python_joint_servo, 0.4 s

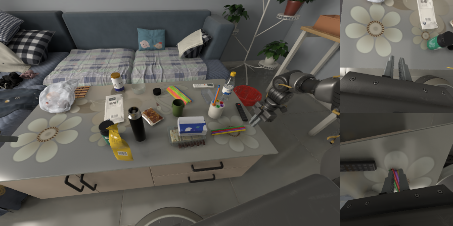R joints 90 67 -117 63 -64 24 7, 462 -626 506, 3 21 -98, -99 13 0, 13. L joints 111 70 -109 106 -60 -1 -74, 560 447 685, 47 -18 -87, -35 -94 0, 14. Torso joints 401. Base. Camera 127 -24 1099, 67 -21 -71, -30 -95 0
right.servo_j([1.573, 1.167, -2.046, 1.097, -1.117, 0.418, 0.116])
right.gripper.move(0.013)
left.servo_j([1.945, 1.226, -1.909, 1.856, -1.043, -0.016, -1.288])
left.gripper.move(0.014)
torso.move(0.401)
base.move(0.000, 0.000, 0.000)

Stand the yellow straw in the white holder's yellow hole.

right.servo_j([1.490, 1.149, -2.035, 1.076, -1.043, 0.420, 0.129])
